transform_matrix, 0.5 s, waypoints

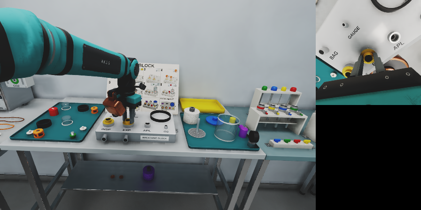R 549 -316 80, 0 -1 -100, -73 -68 0, 29. Camera -76 -241 436, 86 -29 -41, -30 -95 4
matrix: 0.682 -0.731 0.002 0.549 -0.731 -0.682 -0.005 -0.316 0.005 0.002 -1.000 0.080; gripper: 0.029

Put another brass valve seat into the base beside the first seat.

matrix: 0.682 -0.731 0.001 0.549 -0.731 -0.682 -0.004 -0.315 0.004 0.002 -1.000 0.093; gripper: 0.040
